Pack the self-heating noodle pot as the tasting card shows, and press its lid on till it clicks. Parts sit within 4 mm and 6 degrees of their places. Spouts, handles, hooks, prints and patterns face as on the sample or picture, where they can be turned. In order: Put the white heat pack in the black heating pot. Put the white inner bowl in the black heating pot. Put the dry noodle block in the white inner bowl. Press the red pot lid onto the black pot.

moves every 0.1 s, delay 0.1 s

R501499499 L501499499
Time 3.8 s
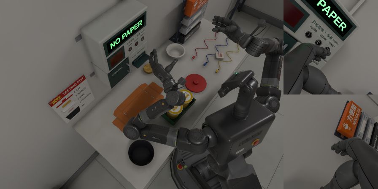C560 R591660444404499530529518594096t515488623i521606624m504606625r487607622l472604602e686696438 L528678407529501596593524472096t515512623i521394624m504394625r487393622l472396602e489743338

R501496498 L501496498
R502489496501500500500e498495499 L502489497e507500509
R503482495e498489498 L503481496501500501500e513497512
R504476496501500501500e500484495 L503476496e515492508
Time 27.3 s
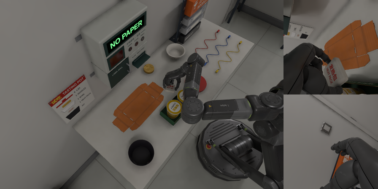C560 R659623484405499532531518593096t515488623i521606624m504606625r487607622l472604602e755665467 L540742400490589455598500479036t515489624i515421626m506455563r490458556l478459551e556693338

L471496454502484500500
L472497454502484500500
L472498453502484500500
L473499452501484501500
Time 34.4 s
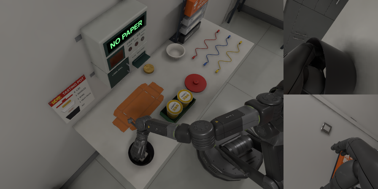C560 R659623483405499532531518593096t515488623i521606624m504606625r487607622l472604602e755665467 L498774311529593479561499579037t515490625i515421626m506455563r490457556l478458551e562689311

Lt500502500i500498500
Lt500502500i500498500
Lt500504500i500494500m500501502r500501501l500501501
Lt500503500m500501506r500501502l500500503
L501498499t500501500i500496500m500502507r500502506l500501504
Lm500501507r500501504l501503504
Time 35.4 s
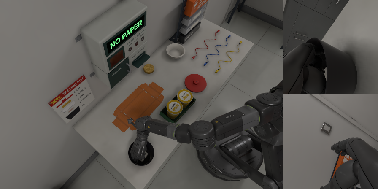C560 R659623483405499532531518593096t515488623i521606624m504606625r487607622l472604602e755665467 L498774310529593479561499579044t515494625i515413626m506457573r490460561l478461557e562689311

L501495500m500500501r500500502
L501489500
L501479500r500499501
L501469500r500499501
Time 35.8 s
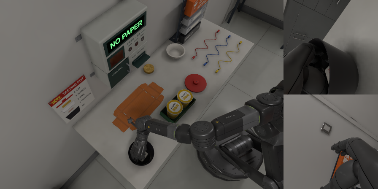C560 R659623483405499532531518593096t515488623i521606624m504606625r487607622l472604602e755665467 L498773310529593479561499579044t515494625i515413626m506457574r490461565l479461559e562688310

L501460500r500499501
L501454500e508494483
L500457504
L498469513500501501500
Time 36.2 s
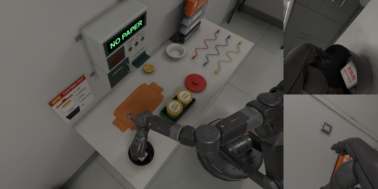C560 R659623483405498532531518593096t515488623i521606624m504606625r487607622l472604602e755665467 L498757310528594479561500579044t515494625i515413626m506457574r490460566l479461559e565685304

L497479526500504502500
L498485541501508503500
L502488551502511505500
L506490554503514506500
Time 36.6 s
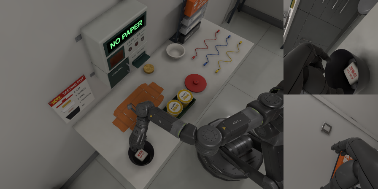C560 R659623483405499532531518593096t515488623i521606624m504606625r487607622l472604602e755665467 L496747321524594478565501576044t515494625i515413626m506457574r490460566l479461559e565685305

L510492553503515507500
L513494553503515507500
L516495553503514507500
L517496552503514506500
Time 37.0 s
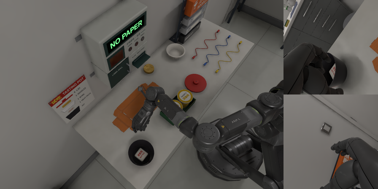C560 R659623484405499532531518593096t515488623i521606624m504606625r487607622l472604602e755665467 L499743344510597478580505560044t515494625i515413626m506457574r490460566l479461559e563686308

L519497551503514506500
L521497551503514506500
L522498550503514506500
L523499549503514506500
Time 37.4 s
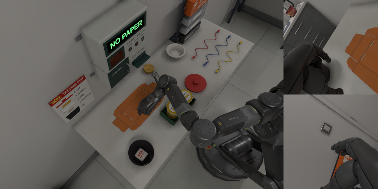C560 R659623484405499532531518593096t515488623i521606624m504606625r487607622l472604602e755665467 L507742366496598481590511542044t515494625i515413626m506457574r490460566l479461559e561687313

L524500549503514506500
L525500549503513506500
L526500548503513506500e494505523
L526500547503513506500e495505524
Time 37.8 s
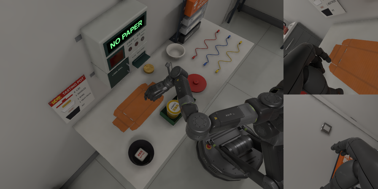C560 R659623484405499532531518593096t515488623i521606624m504606625r487607622l472604602e755665467 L516743388484598488595519524044t515494625i515413626m506457574r490460566l479461559e558690322

L527501547503514507500e495504527
L528503546503514506500e496506528
L528502546503513506500
L529502545503513506500
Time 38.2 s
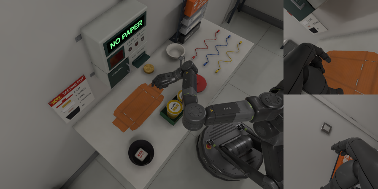C560 R659624484405499532531518593096t515488623i521606624m504606625r487607622l472604602e755666467 L527744409473596496596527505044t515494625i515413626m506457574r490460566l479461559e556692334

L530503545503514506500
L531503545503514506500
L531503544503513507500
L532504543503513507500e505508533
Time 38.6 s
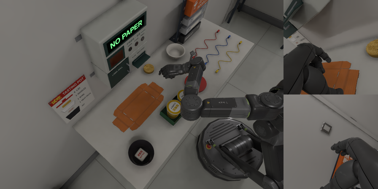C560 R659623484405499532531518593096t515488623i521606624m504606625r487607622l472604602e755665467 L539745429465593506593536487044t515494625i515413626m506457574r490460566l479461559e556697348

L532504542503514506500e506506532
L533504542504514506500e508508532
L533505541504514506500e510510531
L534505541503515507500e512509531
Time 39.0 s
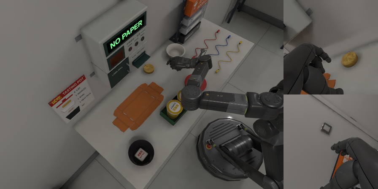C560 R659624484405499532531518593096t515488623i521606624m504606625r487607622l472604602e755665467 L552747448458589518584545471044t515494625i515413626m506457574r490460566l479461559e559701362

L535506540503515507500e513509530
L536507539503515507500e514510529
L537508537503515507500e515510528
L538508535504515507500e515509526
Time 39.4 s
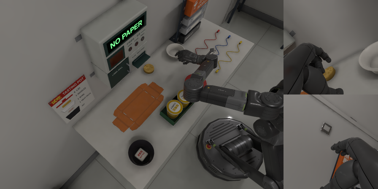C560 R659623484405499532531518593096t515488623i521606624m504606625r487607622l472604602e755665467 L567750466455584531571555456044t515494625i515413626m506457574r490460566l479461559e565705375

L534507529504513506500
L526505521502510504500
L517503512501506502500
L508501504501503501500
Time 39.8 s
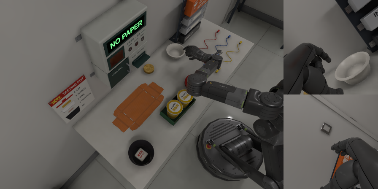C560 R659623484405499532531518593096t515488623i521606624m504606625r487607622l472604602e755665467 L581754480455578543557562446044t515494625i515413626m506457574r490460566l479461559e571708385

hold
hold
hold
hold
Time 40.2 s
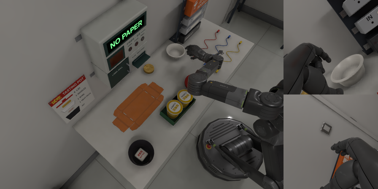C560 R659623484405499532531518593096t515488623i521606624m504606625r487607622l472604602e755665467 L583754481455578545555563445044t515494625i515413626m506457574r490460566l479461559e572709386

L499499499
L499499498
hold
hold
hold
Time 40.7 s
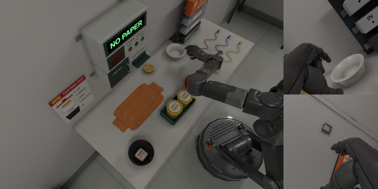C560 R659623484405499532531518593096t515488623i521606624m504606625r487607622l472604602e755665467 L583754481455578545555563445044t515494625i515413626m506457574r490460566l479461559e571709385

L497505505t500496500i500505500
L493513511t500490500i500510500
L489520515t500489500i500511500e509507509
L487523516t500490500i500510500e510507510
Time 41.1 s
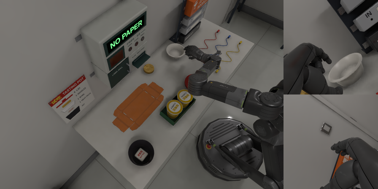C560 R659623484405499532531518593096t515488623i521606624m504606625r487607622l472604602e755665467 L580758484455578544555563445035t515488625i515420626m506457574r490460566l479461559e573710386

L489520513t500493500
L492515509t500498499i500506499
L493510506t501485497i502518496m500500497r500500498l500500498
L495507504t500499500i500501500m500500501r500500501l500500501
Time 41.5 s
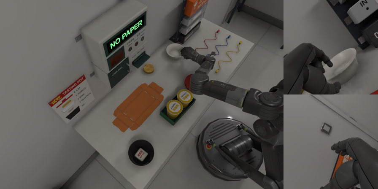C560 R659623484405499532531518593096t515488623i521606624m504606625r487607622l472604602e755665467 L576767490455578544555563445023t515480624i515428625m506457574r490460566l479461559e576714390

L498504501t501491499i501507499m500500499r500500499l500500499
Lt500506501i499491501m500500502r500500501l500500501
L500499499i499494501
Li499493501
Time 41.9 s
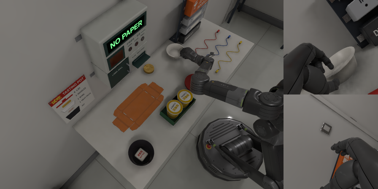C560 R659623484405499532531518593096t515488623i521606624m504606625r487607622l472604602e755665467 L575768490455578545555563445015t515475624i516433624m506457574r490460565l479461559e577715390

Lt500498501i500501501
L499499500t500495500i500505500
Lt500494500
Lt500494500i500506500
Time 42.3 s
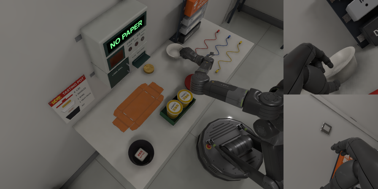C560 R659623484405499532531518593096t515488623i521606624m504606625r487607622l472604602e755665467 L575769491455578544555563445016t515475624i515431626m506457574r490460566l478461559e577715390

Li500505500
Lt500496500i500505500
Lt499496500i500506500
Lt499496500i500506500
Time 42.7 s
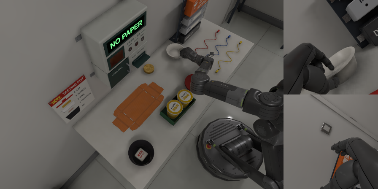C560 R659623484405499532531518593096t515488623i521606624m504606625r487607622l472604602e755665467 L575769491455578544555563445008t515470624i516437626m506457574r490460566l478461559e578715390

Lt500496500i501506500
Lt500495500i501506500
Lt500495500i501506500
Lt500495500i500506500
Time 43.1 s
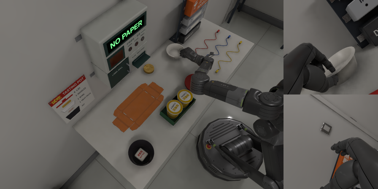C560 R659623484405499532531518593096t515488623i521606624m504606625r487607622l472604602e755665467 L575769491455578544555563445000t515465625i516444626m506457574r490460566l478461559e578715390

Lt500495500
Lt501497499i501505498
Lt501492497i502509497m500500497r500499498l500500498
Lt501490496i502510496r500500497l501500497
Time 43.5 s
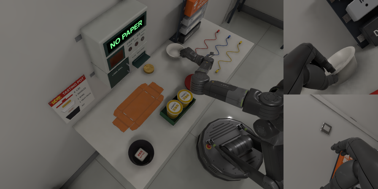C560 R659623484405499532531518593096t515488623i521606624m504606625r487607622l472604602e755665467 L575768491455578545555563445000t515464625i517447626m506457574r490460566l478461559e577715390

Lt501488496i501507497m500500497
L500498499t501489497m500500497r500500497l501499497
L498491498i501505498m500500497r500500497
L494483495500499500500
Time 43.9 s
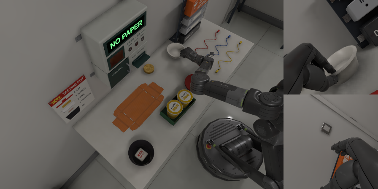C560 R659623484405499532531518593096t515488623i521606624m504606625r487607622l472604602e755665467 L575768490455578544555563445000t515465625i517450625m506457570r490460562l479460556e577715390

L483478488500498500500m500500497r500500497l500500498
L473478479500496499500e481484481
L467478470500492499500i500505498m500500497r500499497l500500498e480483477
L466479465500490499500e481486474
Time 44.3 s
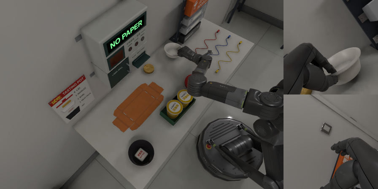C560 R659623484405498532531518593096t515488623i521606624m504606625r487607622l472604602e755665467 L566760484454578542558562448000t514465625i518450625m506457567r490460559l479460554e572710385

L467480462500488499500t503489496m500500497l500499498e482488472
L468481459500488499500r499499498e483489471
L470482458500488498500e485489469
L471484456500488498500m500499499r500499499l500499499e487490468
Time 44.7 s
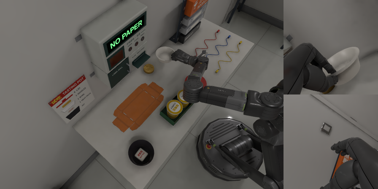C560 R659624484405499532531518593096t515488623i521606624m504606625r487607622l472604602e755665467 L551752467449579534567561459000t515465624i517450625m506456564r490459557l478459552e564705373

L473485454500488499500e488490466
L475487453499489499500i501504498m500499499r500498499e490490467
L476486453499489499500
L476487453500489499500
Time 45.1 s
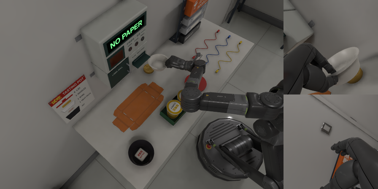C560 R659623484405499532531518593096t515488623i521606624m504606625r487607622l472604602e755665467 L539746447446580525575559470000t515465624i517450625m506455563r490457556l478458551e558700358

L477488451500488499500
L479489451500488499500
L480490451499489499500
L480490450499489499500
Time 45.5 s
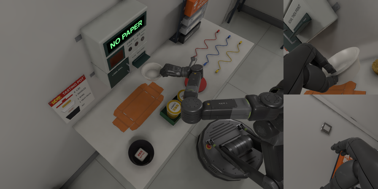C560 R659623484405499532531518593096t515488623i521606624m504606625r487607622l472604602e755665467 L529741426444581516580558484000t515465624i517450625m506455563r490457555l478458551e556697342

L481491450500489499500
L482491449500489499500
L484492449500489498500
L484493448500489498500
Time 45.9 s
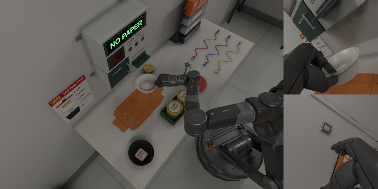C560 R659623484405499532531518593096t515488623i521606624m504606625r487607622l472604602e755665467 L521738404444583506583556497000t515465624i517450625m506455563r490457555l478458551e558692326

L486493448499489499500
L486494448499489499500
L487495448500489499500
L488495447500489499500t503488497i500504499e515492468
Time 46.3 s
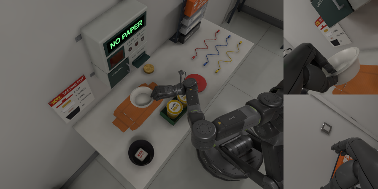C560 R659623484405499532531518593096t515488623i521606624m504606625r487607622l472604602e755665467 L514736381446584497583554510000t515465624i517450625m506455563r490457555l478458551e562687311

L490496447499488499500
L491498447499488499500
L493499446500488498500
L495499446500488498500
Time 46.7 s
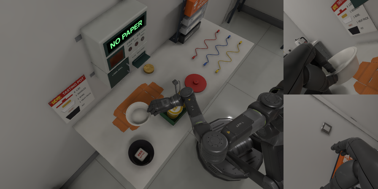C560 R659623483405499532531518593096t515488623i521606624m504606625r487607622l472604602e755665467 L509736357449585487581553524000t515463624i516448626m506455563r490457555l478458551e569684297

L497501447499488499500
L499503447499488499500e520494477
L503505449500488499500e520496479
L506506453500488499500
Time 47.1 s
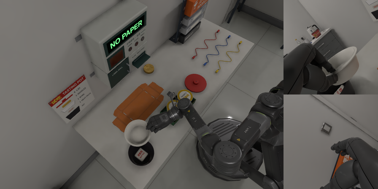C560 R659623483405498532531518593096t515488623i521606624m504606625r487607622l472604602e755665467 L508737334454586479577551538000t515463624i516448626m506455563r490457555l478458551e578680287

L508506463499491499500
L507505475499494499500
L505503488
L502500497
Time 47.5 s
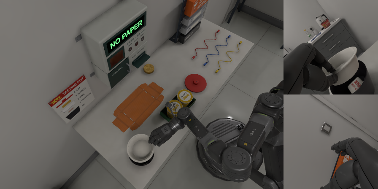C560 R659623483405498532531518593096t515488623i521606624m504606625r487607622l472604602e755665467 L511740319458587473573550547000t515463624i516448626m506455563r490457555l478458551e584678281

hold
hold
hold
hold
L501499503
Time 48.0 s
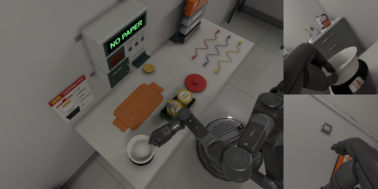C560 R659623483405499532531518593096t515488623i521606624m504606625r487607622l472604602e755665467 L511740318458587473573550547000t515463624i516448626m506455563r490457555l478458551e585678281

hold
hold
hold
L502508498500500501500
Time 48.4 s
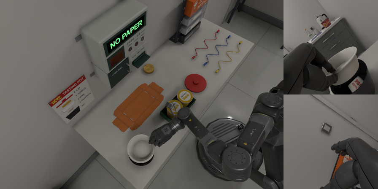C560 R659623483405499532531518593096t515488623i521606624m504606625r487607622l472604602e755665467 L511740319458587473573550547000t515463624i516448626m506455563r490457555l478458551e584678281

L502518495500500502500
L501524496500500502500
L501523500
L501517501
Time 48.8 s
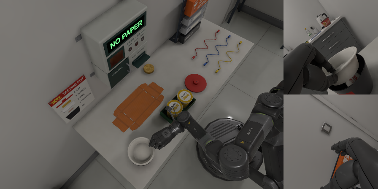C560 R659623483405499532531518593096t515488623i521606624m504606625r487607622l472604602e755665467 L512748317456586473572552547000t515463624i516448626m506455563r490457555l478458551e582678282

L501511501
L501505501
hold
hold
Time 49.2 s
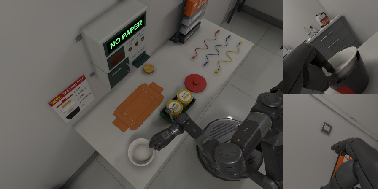C560 R659623483405498532531518593096t515488623i521606624m504606625r487607622l472604602e755665467 L512753318456586473572552547000t515463624i516448626m506455563r490457555l478458551e580679285

L500499500t502492498i501505498
L500500501t500497499i500502499
Lt500501500i500499500
hold
Lt501500500i500496501
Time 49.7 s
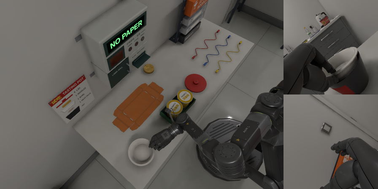C560 R659623483405499532531518593096t515488623i521606624m504606625r487607622l472604602e755665467 L512753318456586473572552547000t515466625i517449626m506455563r490457555l478458551e579679285

Lt500501499i499495500
Lt501504499i498487501m500500502r500501501l500501501
Lt501511499i498481498m500501506r500501502
Lt500512500i498483499r500502506l501502505
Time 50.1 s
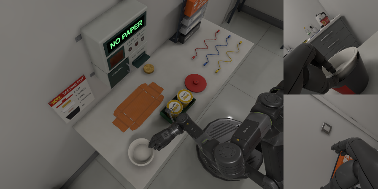C560 R659623483405499532531518593096t515488623i521606624m504606625r487607622l472604602e755665467 L512753318456586473572552547004t515468624i516443627m506455564r490457556l478458551e579679285

Lt500508500i500491499m500501507r500501504l501501503
Lt500502500i500499500m500500505r500502507l501501506
L501497500t500502500i500498500m500500505r500501505
L501491500t500508500i500493500m500500502r500501505l500501504
